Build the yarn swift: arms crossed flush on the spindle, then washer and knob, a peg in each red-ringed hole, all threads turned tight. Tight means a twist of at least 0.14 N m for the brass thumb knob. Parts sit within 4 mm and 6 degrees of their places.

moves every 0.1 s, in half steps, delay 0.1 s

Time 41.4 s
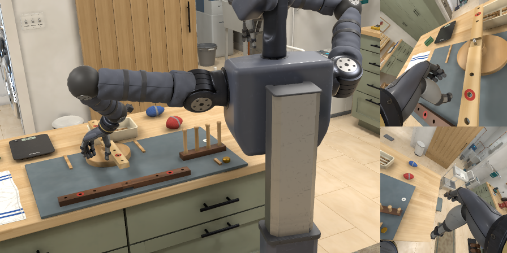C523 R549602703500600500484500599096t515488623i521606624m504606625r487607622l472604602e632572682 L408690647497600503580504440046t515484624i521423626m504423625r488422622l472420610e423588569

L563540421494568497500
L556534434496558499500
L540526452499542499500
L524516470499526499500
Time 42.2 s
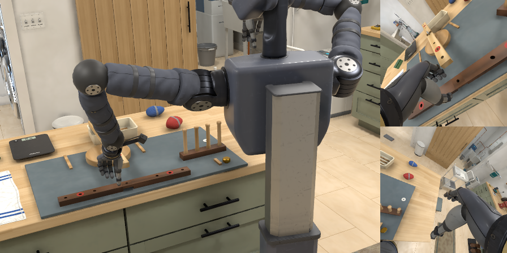C523 R549602703500600500484500599096t515488623i521606624m504606625r487607622l472604602e632573682 L423700628500600500535500406046t515484624i521423626m504423625r488422622l472420610e428587558

hold
hold
L500508500
L497518500
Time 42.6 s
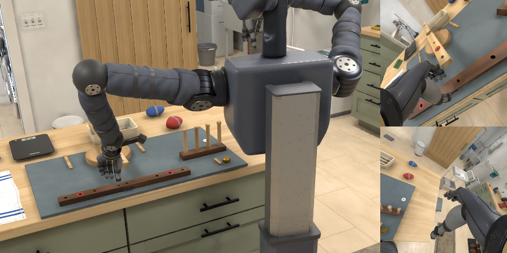C523 R549602703500600500484500599096t515488623i521606624m504606625r487607622l472604602e632572682 L423700627500600500535500406046t515484624i521423626m504423625r488422622l472420610e428587558

L497524500
L500524500
L500520500
L500514500t500496500i500505500m500504500r500505500l500503500
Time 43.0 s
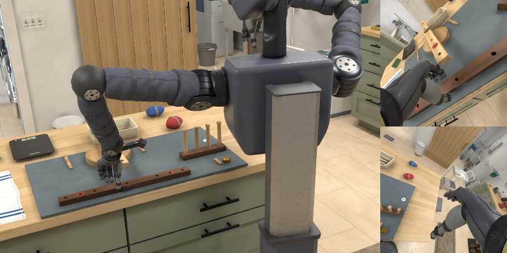C523 R548602703500600500484500599096t515488623i521606624m504606625r487607622l472604602e632572682 L423705627500600500535500406046t515484624i521423626m504423625r488422622l472420610e426591559

L500510500t500495500m500505500
L500506500t500495500i500506500r500506500l500503500
Lt500496500i500506500m500505500r500506500l500504500
Lt500501500i500506500m500505500r500506500
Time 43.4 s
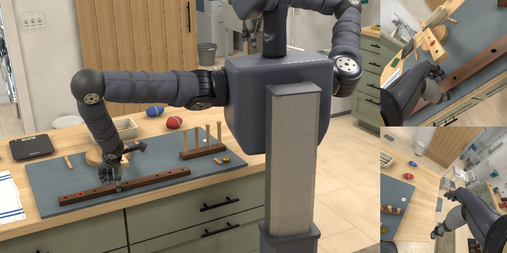C523 R549602703500600500484500599096t515488623i521606624m504606625r487607622l472604602e632572682 L423707628500600500535500406038t515480624i521428626m504427625r488427622l472423610e425594559

Li500506500r500506500l500504500
Li500501500m500505500r500506500l500504500
L500498500m500505500r500506500l500504500
L500482500m499505500r500501499l500505500
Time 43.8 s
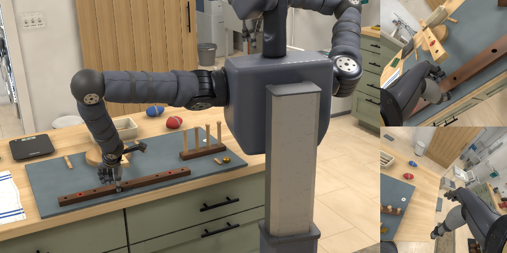C523 R548602703500600500484500599096t515488623i521606624m504606625r487607622l472604602e632573682 L423707628500600500535500406035t515482625i521432626m505432625r488434622l472427610e425594559

L499464499t500497500i499503500m499500500r500502499l500507500
L493438496t501481496i499511497m500502498r500503499l500507500
L489418494t502468491i499519495m501507497r500503499l500506500
L483404497t504461485i499522492m501511496r500505499l500504500
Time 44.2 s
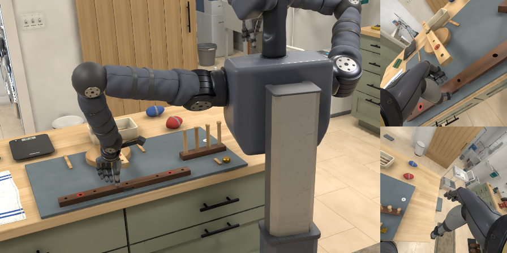C523 R548602703500600500484500599096t515488623i521606624m504606625r487607622l472604602e632572682 L422699627500600500535500406028t515478624i521435625m504435625r488437621l472435610e428586558

L479402504t499504503i500499502m500502502r500504500l500506500
L476418524t499512506i501496503m499500502r500503501l500506500
L470440546t499511506i501498503m499500503r500503501l501506500
L467470572501498499500t500501502i501503501m500504501r500504500l501506500
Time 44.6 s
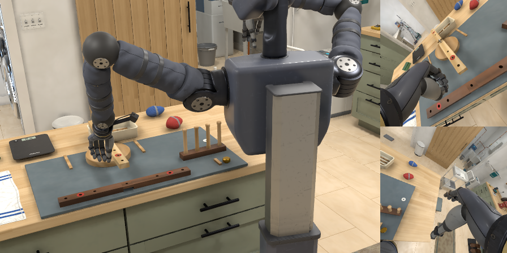C523 R549602703500600500484500599096t515488623i521606624m504606625r487607622l472604602e632572682 L417679629500600500535500406006t515463622i520443625m504441625r487442621l472441610e437568560

L465494593t500496500i500505500m500505500r500505500
L465506602t500495500i500506500m500506500r500505500
L467510603501500499500t500495500m500505500r500504500
L468510604t500496500
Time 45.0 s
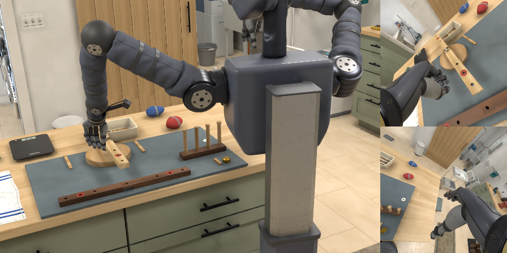C523 R548602703500600500484500599096t515488623i521606624m504606625r487607622l472604602e632572682 L410676648501600500535499406002t515463624i521447626m504446625r487447622l473447610e432565578

L467510603503498500500t500496500
L467510603t500493498i499505498m500503499
L465510602501498499500t502478491i498513495m501506497
L470510595t504469484i498519491m501509495
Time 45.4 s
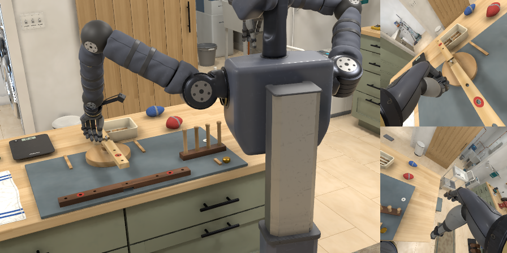C523 R549602703500600500484500599096t515488623i521606624m504606625r487607622l472604602e632572682 L403678671502600500536499407000t515459624i521449626m504450625r487449621l473447610e427569600

L472508583503500500500t504473487i499516492m501507496
L480504562503500500500t503484493i500512495m500504498
L487502538t501494497i500506497m499501499
L491498517t500502499i501502499m499499500
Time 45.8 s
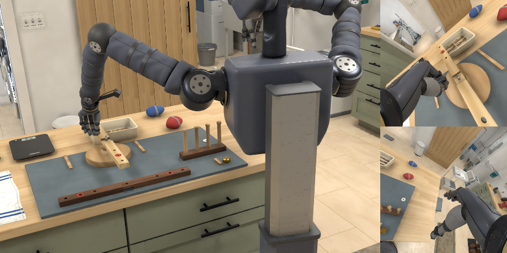C523 R548602703500600500484500599096t515488623i521606624m504606625r487607622l472604602e632572682 L397681690504600501536499407000t515455623i521448626m505451625r487449621l473447610e429575620

hold
Lt500501500
hold
hold
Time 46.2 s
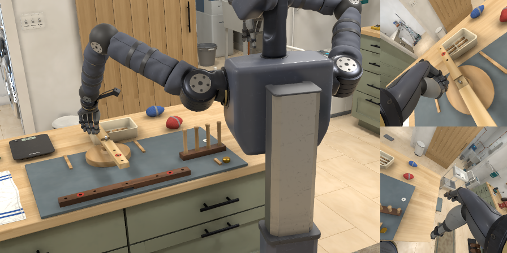C523 R549602703500600500484500599096t515488623i521606624m504606625r487607622l472604602e632572682 L397680692504600501537500407000t514458623i522448625m504450625r487449621l473447610e429575620

hold
L496486499t500501500i500499500m500498500r500498501l499497500
L490476493t500511501i501489502m500488502r499488501l498488501
L482488481t500522501i501481502m499477501r500476501l498482501
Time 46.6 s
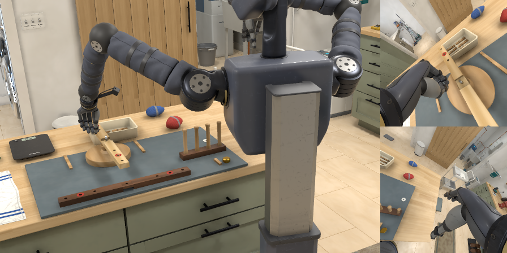C523 R548602703500600500484500599096t515488623i521606624m504606625r487607622l472604602e632573682 L396679691504600501537500407000t514459623i522448626m504449625r487448622l472446610e429575620

L479506467t500524501i500476500m500475501r501481500l500481500
L499520445m500483499r501489499
L527528425i499490498r500492499l501491499
L546532407500500503500t501503500i499497499l501493499
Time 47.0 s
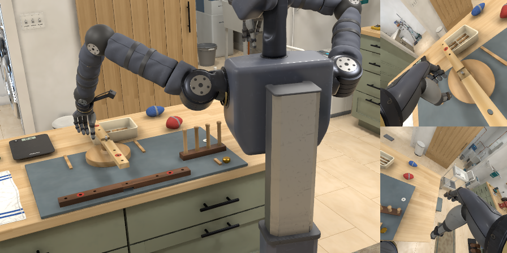C523 R548602703500600500484500599096t515488623i521606624m504606625r487607622l472604602e632573682 L394681682504600501537500407044t514483624i522424626m503424626r488428622l472426610e427574613

L555536396t501500500l501495499
L557536396499502501500r500499500
L556538397
L553538397499502501500e504518412
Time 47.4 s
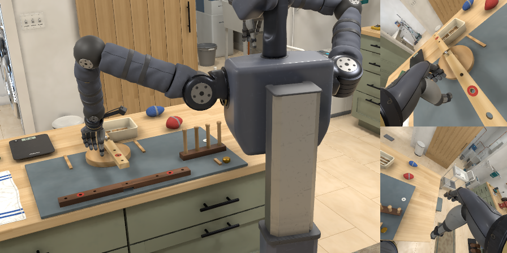C523 R549602703500600500484500599096t515488623i521606624m504606625r487607622l472604602e632573682 L406688659502600502536501407046t515484624i521422625m504423625r487422622l473420609e423578590

L555538396e511518417
L553536397497500503500e515520418
L552534404e516520428
L540526424
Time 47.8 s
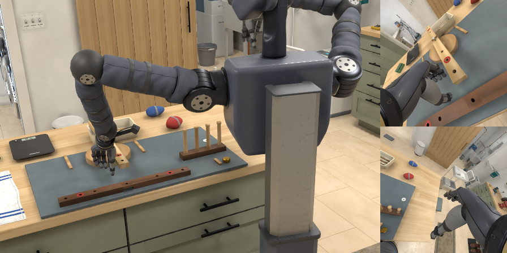C523 R548602703500600500484500599096t515488623i521606624m504606625r487607622l472604602e632573682 L418697637500600501535501406046t515483624i521422625m504423625r487422622l473420609e425583570

L526520449
L512512475
L503504492
hold
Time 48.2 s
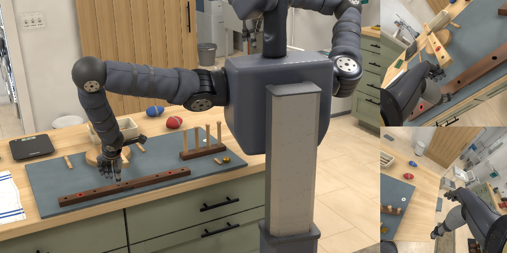C523 R549602703500600500484500599096t515488623i521606624m504606625r487607622l472604602e632573682 L423700628500600501536501407046t515483624i521422625m504423625r487422622l473420609e427586561

hold
L500500500500502500500
hold
L500504497500500500500
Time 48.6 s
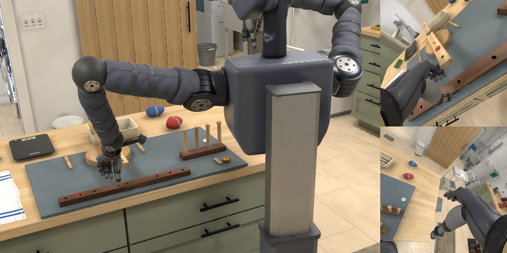C523 R549602703500600500484500599096t515488623i521606624m504606625r487607622l472604602e632573682 L423700628500600500535500406046t515483624i521422625m504423625r487422622l473420609e427586561

L500510494
L500518494
L500524497
L500524500t500495500i500505500m500505500r500505500l500506500
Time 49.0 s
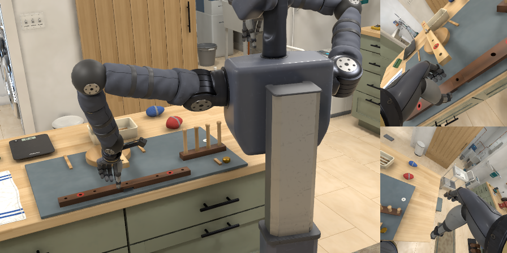C523 R549602703500600500484500599096t515488623i521606624m504606625r487607622l472604602e632573682 L423704627500600500535500406046t515483624i521422625m504423625r487422622l473420609e426589561

L500518500
L500512500t500495500i500505500r500505500
L500508500t500496500i500505500m500505500r500505500l500505500
Lt500501500i500505500m500505500r500505500l500505500
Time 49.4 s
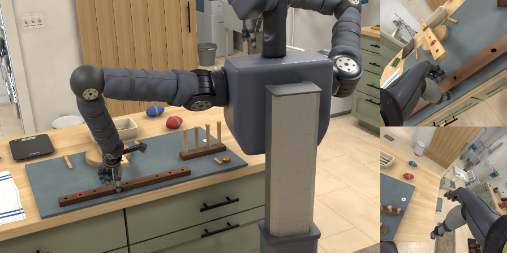C523 R548602703500600500484500599096t515488623i521606624m504606625r487607622l472604602e632573682 L423707627500600500535500406036t515479624i521428625m504428625r487428622l473426609e425592561

Li500505500m500505500r500505500l500505500
L500500500i499500500m500505500r500505500l500505500
Lt501487498i500506499m501502499r500504500
Lt502471492i499513496m501505498
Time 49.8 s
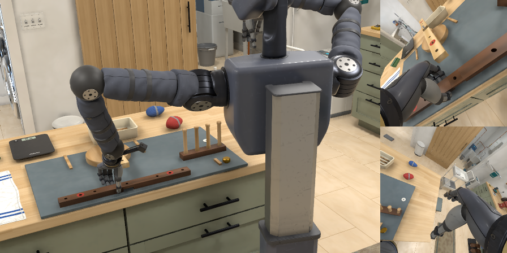C523 R548602703500600500484500599096t515488623i521606624m504606625r487607622l472604602e632573682 L423707627500600500535500406034t515480624i521431625m504433625r487434622l472433609e425592561

Lt504459484i500520493m501508496r500506498
Lt504462485
L500492500t504462485i499522493m500511496r501508497l500502500
L500476500i499522493r501507498
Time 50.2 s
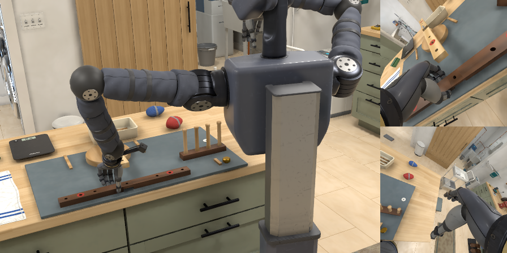C523 R548602703500600500484500599096t515488623i521606624m504606625r487607622l472604602e632573682 L423707627500600500535500406030t516477624i521431625m504432625r487434622l472434609e425591561

L496452499
L492426494t502462485
L486408494
L482398498
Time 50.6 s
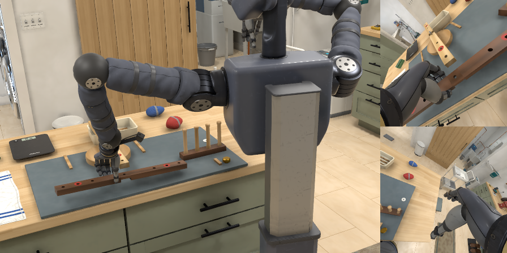C523 R548602703500600500484500599096t515488623i521606624m504606625r487607622l472604602e632573682 L421692626500600500535500406030t517477624i521431626m504433625r488435621l472435609e432578558

L479406513
L473428535
L468454562
L464480586
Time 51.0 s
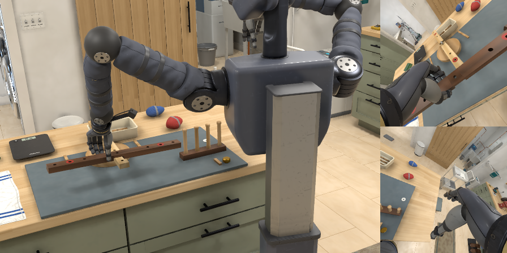C523 R549602702500600500484500599096t515488623i521606624m504606625r487607622l472604602e632573682 L416677631500600500535500406030t517477624i521431626m504433625r488435621l472435609e437566561

L465500599500500497500t500462485
L465508604503500497500
L467510606
L468508604503498500500
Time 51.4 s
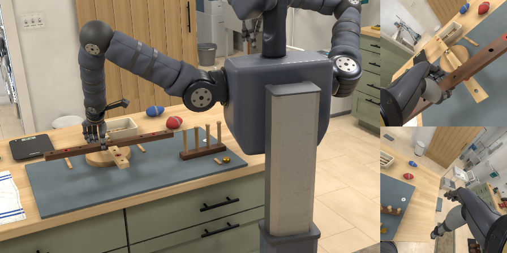C523 R548602703500600500484500599096t515488623i521606624m504606625r487607622l472604602e632572682 L408677653502600500535500406030t517477624i521431626m504433625r488434622l472435609e431566580

L468508604
L467508603504500499500
L467508600
L468506593
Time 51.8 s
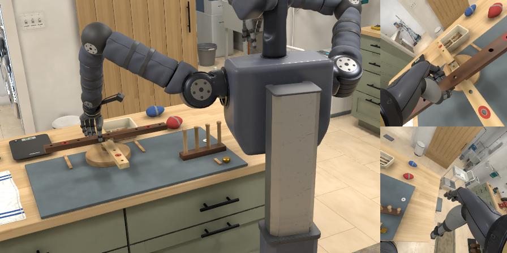C523 R549602703500600500484500599096t515488623i521606624m504606625r487607622l472604602e632572682 L401679676503600501535500406030t517477624i521431626m504433625r488434622l472435609e427571602

L474504576503498500500
L483502554t499462485
L490498530503500500500
L496496510
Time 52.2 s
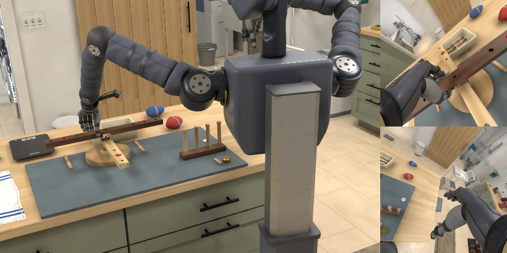C523 R548602703500600500484500599096t515488623i521606624m504606625r487607622l472604602e632573682 L397681691503600502536500407030t516477624i521431625m504433625r488434622l472435609e427576617

L497496500
hold
hold
L500508500501502499500
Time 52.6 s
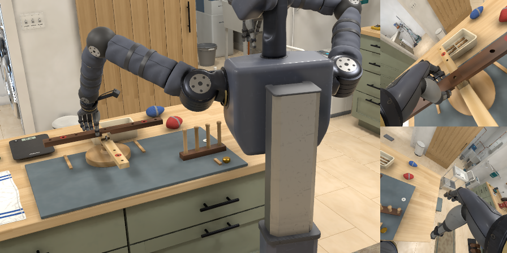C523 R548602703500600500484500599096t515488623i521606624m504606625r487607622l472604602e632573682 L396681692503600502535501406030t515477624i521432625m504432625r487434622l472435609e427577618

L500518497500504497500
L499520496
L499518496
L499514499
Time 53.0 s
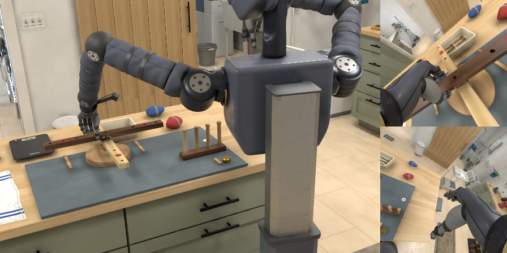C523 R548602703500600500484500599096t515488623i521606624m504606625r487607622l472604602e632573682 L396685691504600502534501406030t515477624i521432625m504432625r487434622l472435609e425580617

L500510500
hold
L503502500
hold
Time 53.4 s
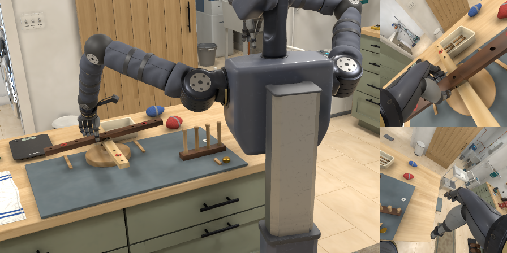C523 R549602703500600500484500599096t515488623i521606624m504606625r487607622l472604602e632573682 L396687691505600503534501406030t515477624i521432625m504432625r487433622l472435609e424582617

hold
hold
hold
L501502499
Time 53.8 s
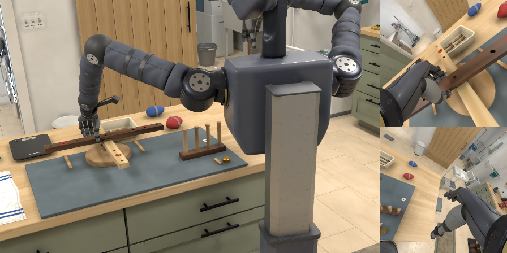C523 R548602703500600500484500599096t515488623i521606624m504606625r487607622l472604602e632573682 L396687692505600502534501406030t515477624i521432626m504432625r487433622l472435609e424583617

L500508500
L499514499
L500516500
L499514499
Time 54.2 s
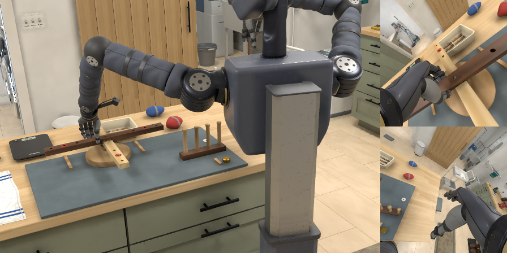C523 R548602703500600500484500599096t515488623i521606624m504606625r487607622l472604602e632573682 L396690692505600502534501406030t515477624i521432625m504432625r487433622l472435609e424584617

L499510499
L500508497
L500504500t500471491i499517495m500508498r501506498
L500502500t500490498i500506499m500503500r500502500
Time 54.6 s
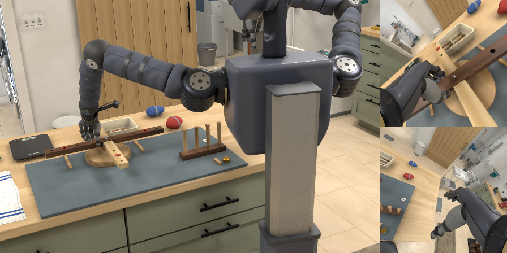C523 R549602703500600500484500599096t515488623i521606624m504606625r487607622l472604602e632573682 L396692691504600502534501406030t515477624i521432626m504432625r487433622l472435609e423586617

Lt500501500i500499500m500499500r500499500l500499500
Lt500502500i500498500m500498500r500497500l500497500
Lt500502500i500497500m500496500r500496500l500496500
Lt500503500i500496500m500496500r500495500l500495500
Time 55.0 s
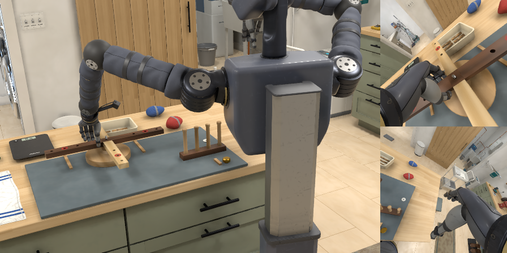C523 R549602703500600500484500599096t515488623i521606624m504606625r487607622l472604602e632573682 L396692691504600502534501406035t515480624i521429626m504430625r488432622l472434609e423587618

Lt500507500i500492500m500492500r500491500l500488500
Lt500505500i500494500m500494500
Lt500502500i500497500l500492500
Ll500497500
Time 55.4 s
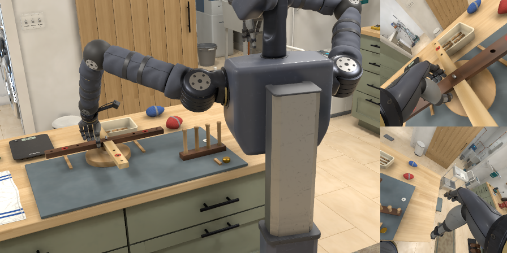C523 R548602703500600500484500599096t515488623i521606624m504606625r487607622l472604602e632573682 L396692691505600502534501406047t515485624i521422626m504423625r488423622l472422609e423587617

hold
hold
L500490500t500507500i500492500m500492500r500492500l500492500
L500478500t500516500i500484500m500484500r500484500l500485498
L501464499t500523500i500477500m500478500r500482500l500480495
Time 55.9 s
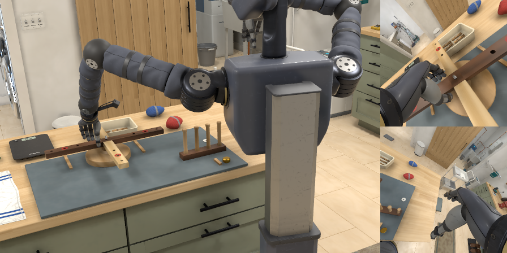C523 R548602703500600500484500599096t515488623i521606624m504606625r487607622l472604602e632573682 L396691692505600503534501406053t515487625i521419626m504419626r488418622l472416609e423586617

L501458499t500522498i500479498m500478499r500481499l500484493
L500464500t500514498
L500476500r500491499l500494497
L500488500r500495500
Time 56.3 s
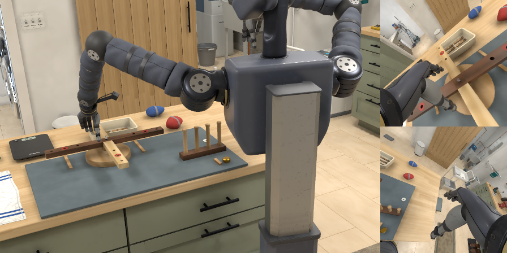C523 R549602703500600500484500599096t515488623i521606624m504606625r487607622l472604602e632573682 L396682691504600503534501406096t515512623i521398625m503394625r487396621l473399604e426579617

hold
hold
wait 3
Li499496499m500508501r500503500
Li497496499m500530495r500526500l500510504
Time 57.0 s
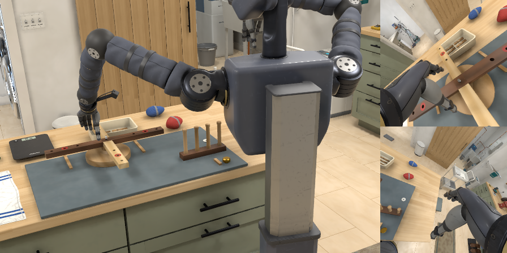C523 R549602703500600500484500599096t515488623i521606624m504606625r487607622l472604602e632573682 L396682691505600502534501406096t515512623i521398625m503394625r487393622l472396602e426578617

Li496497499m502557471r501556484l504539505
Li496499499m503553453r502560458l507562483
Li497499499m503531456r503540445l506553458
Lr501514460l503526455
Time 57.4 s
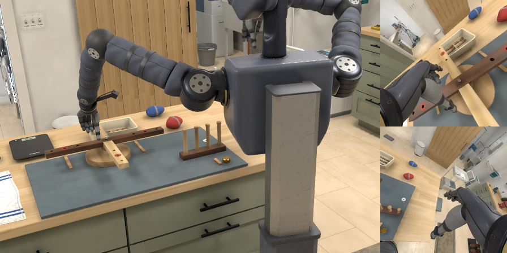C523 R548602703500600500484500599096t515488623i521606624m504606625r487607622l472604602e632573682 L396682691505600502534501406076t515512623i517395624m505448600r488447607l476435608e426578617

Lr501501483l501504473
Lm500500498l500499489
Lr500500499
Lr500500499
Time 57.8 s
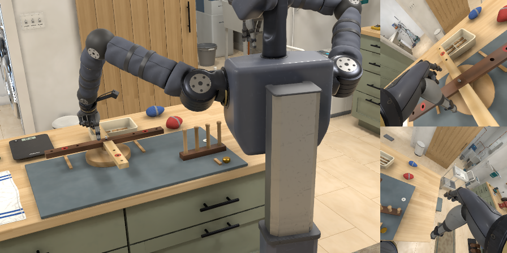C523 R548602703500600500484500599096t515488623i521606624m504606625r487607622l472604602e632573682 L396682691505600502534501406072t515512623i515394623m506456575r490460567l479461562e426578617

Ll500500499
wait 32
L500484500
L500464500
L501440499
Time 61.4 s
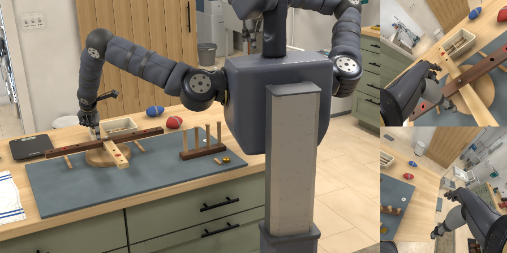C523 R548602703500600500484500599096t515488623i521606624m504606625r487607622l472604602e632573682 L396681691505600502534501406072t515512623i515394623m506456575r490460566l478461560e426577617

L503420500
L501408499
L501404499
L500402500
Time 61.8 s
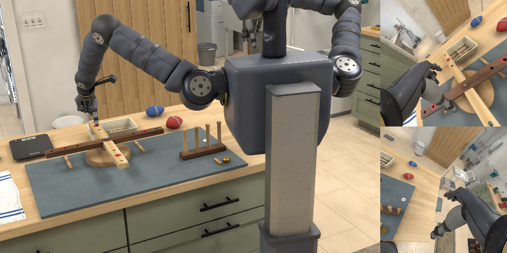C523 R549602703500600500484500599096t515488623i521606624m504606625r487607622l472604602e632573682 L396664691504600503534501406072t515512623i515394623m506456575r490460566l478461560e433566616

L500404500e540450489
L500410500e533458485
L500418500e526468483
L500438500e514482483
